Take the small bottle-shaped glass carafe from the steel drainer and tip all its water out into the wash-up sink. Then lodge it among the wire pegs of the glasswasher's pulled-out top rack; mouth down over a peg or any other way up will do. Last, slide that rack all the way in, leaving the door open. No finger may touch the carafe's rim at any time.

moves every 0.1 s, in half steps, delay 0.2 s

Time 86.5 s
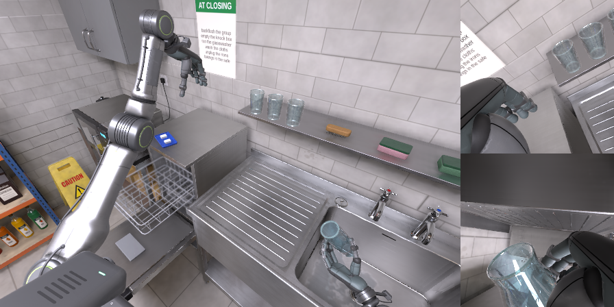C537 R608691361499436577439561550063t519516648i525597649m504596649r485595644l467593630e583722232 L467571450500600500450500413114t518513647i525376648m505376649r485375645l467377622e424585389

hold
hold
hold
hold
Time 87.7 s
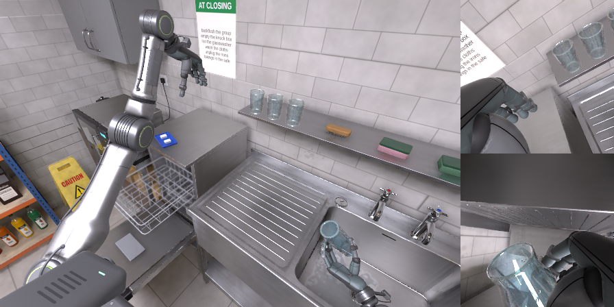C537 R607691361500436577438561550063t519516648i525597649m504596649r485595644l467592630e582723232 L467571450500600500450500413114t518513647i525376648m505376649r485375645l467377622e424585389

R497488499e499494509 L495490498e503490497
R497476499e499482509 L494480496e503480497
R496462500e499468509 L494466496e502466499
R496448500e501456508 L494454496e503452497
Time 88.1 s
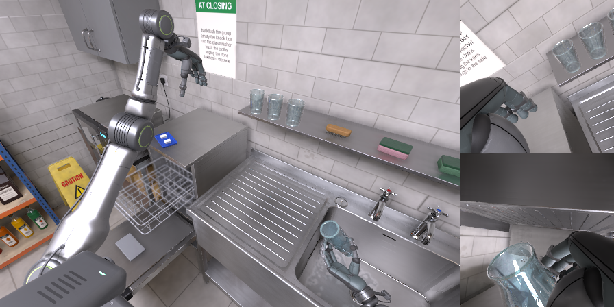C537 R607691361500436577438561550063t519516648i525597649m504596649r485595644l467592630e583722232 L467570450500600500450500413114t518513647i525376648m505376649r485375645l467377622e424584389

R496436500e503446507 L495440498e501434487
R497428499e505442507 L495432498e502422480
R497432499e503442507 L495436498e503428486
R497436499e501444508 L494438496e502434490
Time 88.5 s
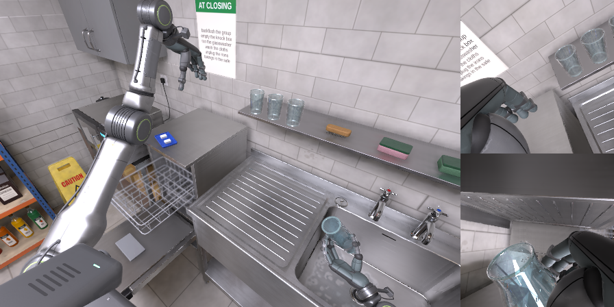C537 R607684361500436577438561550063t519516648i525597649m504596649r485595644l467592630e583716232 L467563450500600500450500413114t518513647i525376648m505376649r485375645l467377622e424577388

R496440500e499446509 L495444498e503442497
R496440500e499446509 L495444498e503442497
R496440500e499446509 L495444498e503442497
R497440499e499446507 L494444496e503442497
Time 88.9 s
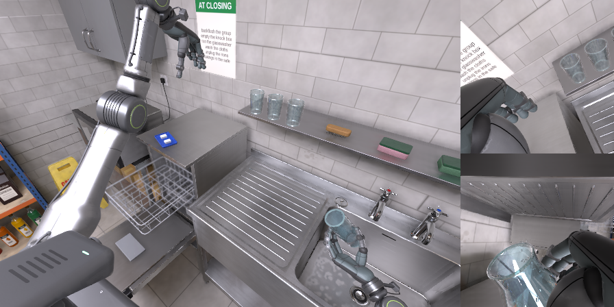C537 R607672361500436577438561550063t519516648i525597649m504596649r485595644l467592630e583703232 L467551450500600500450500413114t518513647i525376648m505376649r485375645l467377622e424563387

R497442499e499448509 L494446496e503446501
R497442499e499448509 L494448496e503448501
R496442500e499448509 L495448498e504446498
R496442500e499448509 L495448498e504446498
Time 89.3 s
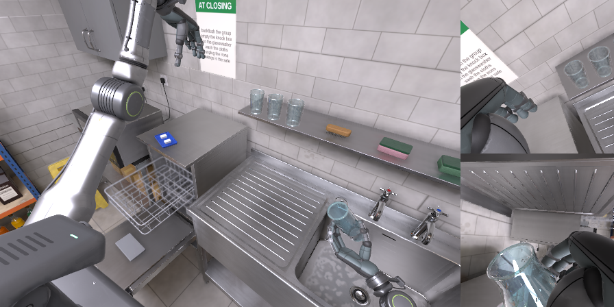C537 R607664361500436577438561550063t519516648i525597649m504596649r485595644l467592630e583696232 L467543449500600500450500413114t518513647i525376648m505376649r485375645l467377622e424556386

R496440500e499448509 L495444498e502442495
R497442497t499530494e499446507 L494444496e503444497
R497440497e499446509 L494444496e503444497
R497442497e499448509 L494446496e504446498
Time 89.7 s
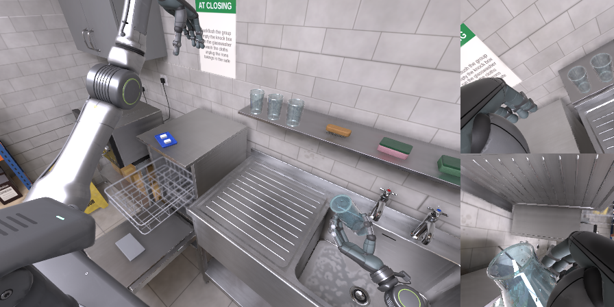C537 R607654362500436577438561550063t519516648i525597649m504596649r485595644l467592630e583685232 L467533450500600500450500413114t518513647i525376648m505376649r485375645l467377622e424545387

R496444500e499448509 L495448498e503448501
R496450500e496452510 L495456498e503462512
R496462500e496462510 L495466498e504474516
R497476499
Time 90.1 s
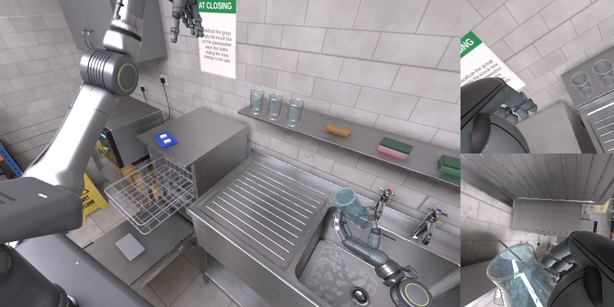C537 R607645361500436577438561550063t518516648i525597649m504597649r485595644l467592630e583676232 L467524450500600500450500413114t518513647i525376648m505376649r485375645l467377622e424537388

L493492499
hold
hold
hold
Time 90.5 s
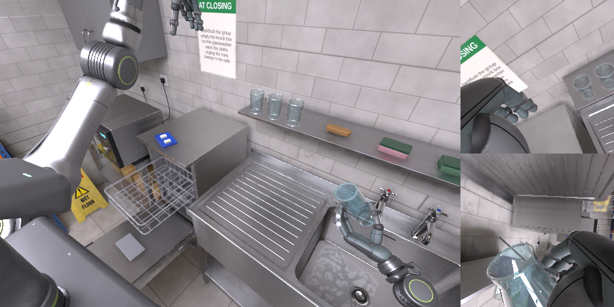C537 R607641361500436577438561550063t518516648i525597649m504597649r485595644l467592630e582673232 L467521450500600500450500413114t518513647i525376648m505376649r485375645l467377622e424535389

hold
R496494500
R493496503 L497502499t500498501i500502501m500502500r500502500l500502501
R487498510 L509512501501504497500t500495501i500505501m500505500r500505500l500503502
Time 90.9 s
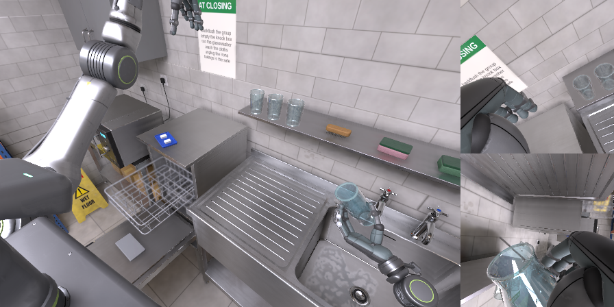C537 R607641361500436577438561550063t518516648i525597649m504597649r485595644l467592630e582673232 L467521450500600500450500413114t518513647i525376648m505376649r485375645l467377622e424535389

R474500520501498502500 L525528502503508492500i500505501m500505500r500505500
R454506539500496504500 L548554506505512487500t500494500i500505500m500505500r500505500l500502501
R433510557500494506500 L563580506506516482500i500504500m500505500r500505500l500503502
R413516576499494507500 L574600506505520481500t500495501i500501500m500501500
